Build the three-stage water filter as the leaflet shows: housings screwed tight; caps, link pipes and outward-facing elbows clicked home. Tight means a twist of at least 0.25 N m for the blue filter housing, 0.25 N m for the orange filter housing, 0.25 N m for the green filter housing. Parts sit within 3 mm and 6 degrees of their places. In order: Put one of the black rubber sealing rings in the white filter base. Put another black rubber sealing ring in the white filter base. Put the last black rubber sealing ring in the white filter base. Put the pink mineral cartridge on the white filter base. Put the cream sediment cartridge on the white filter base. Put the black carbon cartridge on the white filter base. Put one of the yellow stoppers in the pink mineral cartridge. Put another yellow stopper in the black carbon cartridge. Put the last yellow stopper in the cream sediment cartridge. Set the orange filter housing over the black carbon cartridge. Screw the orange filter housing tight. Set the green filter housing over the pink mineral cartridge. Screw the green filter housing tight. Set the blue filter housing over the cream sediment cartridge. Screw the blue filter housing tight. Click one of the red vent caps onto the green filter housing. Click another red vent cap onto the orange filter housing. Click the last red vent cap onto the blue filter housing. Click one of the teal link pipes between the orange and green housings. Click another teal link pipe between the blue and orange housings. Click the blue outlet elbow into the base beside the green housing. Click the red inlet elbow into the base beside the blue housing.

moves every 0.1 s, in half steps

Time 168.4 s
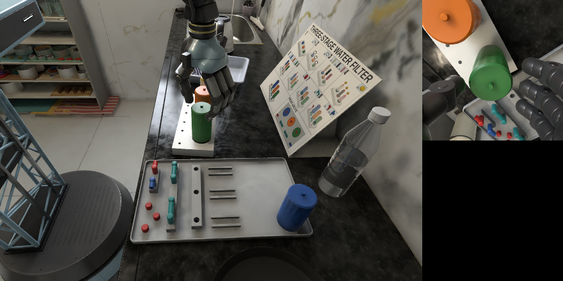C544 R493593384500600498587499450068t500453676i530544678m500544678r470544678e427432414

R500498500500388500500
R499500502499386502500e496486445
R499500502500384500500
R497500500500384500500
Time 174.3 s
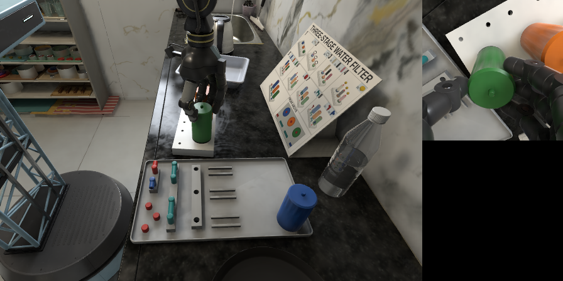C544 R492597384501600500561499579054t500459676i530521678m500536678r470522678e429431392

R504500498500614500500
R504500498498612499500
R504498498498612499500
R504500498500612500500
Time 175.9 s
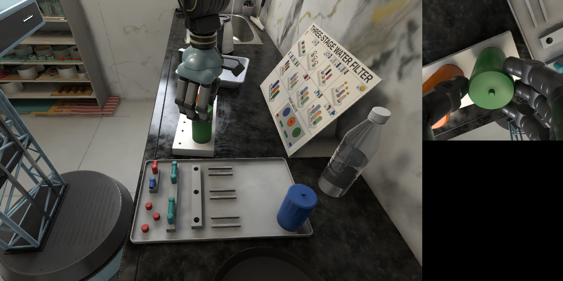C544 R492598383498600500446499416054t500460676i530521678m500536678r470522678e432447438

R502502501500600500500
R500502503500598500500e501532543
R500502503501594498500
R500502503501586498500
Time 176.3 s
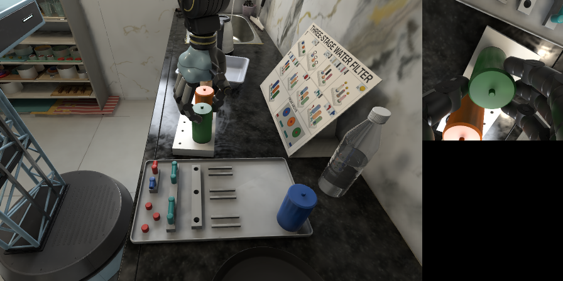C544 R492598383499600501405499469054t500460676i530521678m500537678r470523678e432454446

R500502503501574498500e501528530
R503502503500562500500
R502500504500550500500
R501500506502536501500i500496499r500488497
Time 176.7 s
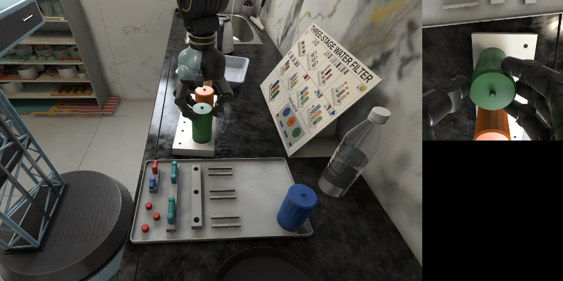C544 R492598383499600501401499512054t500460676i530518677m500538678r470525678e432458451

R501500506503522500500
R502502504500510500500i500499500m500488498r500487496
hold
R501500506500502500500i500501500r500486496
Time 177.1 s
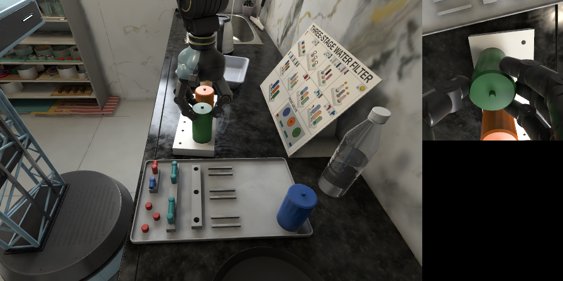C544 R492598383499600501402499521054t500461676i530516677m500538678r470525679e432459452

hold
Rt500507499m500494499r500493498
Rt500501500i500499500m500500501r500500501
Rt500499500i500501500m500501500r500501500
hold
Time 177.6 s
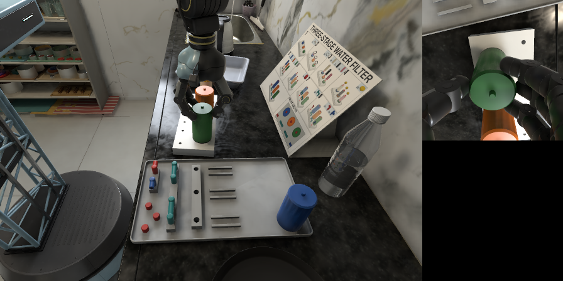C544 R492598383499600501402499521056t500459676i530517677m500539679r470527679e432458452

R501502506t500499500i500502500m500501499r500500499
Rt500499500r500501500
Rt500495500i500507500m500505500r500505500
Rt500491500i500516501m500508500r500512499
Rt500490500i500524501m500509500r500520499
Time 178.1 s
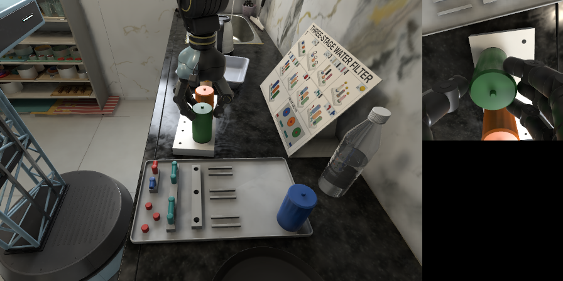C544 R492598383500600501402499522065t500455676i530524677m500544678r470532679e432459452

Rt500493500i500528500m500505500r500515499
Rt500497500i500517500r500507500
Rt500501500i500506500m500499500
Rm500498500
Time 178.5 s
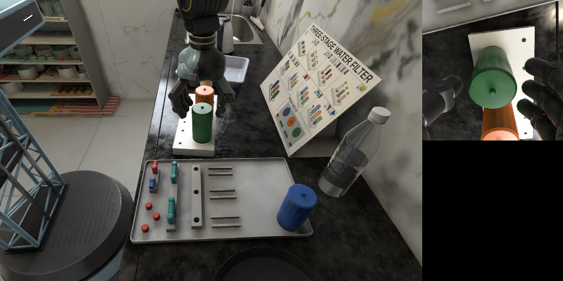C544 R492598384500600502402499522076t500449676i530547678m500548678r470546678e432459452

Rt500502500m500497500
Rt500503500i500498500
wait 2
R500476500t500500499i500501500r500501500
R501456498t500499500
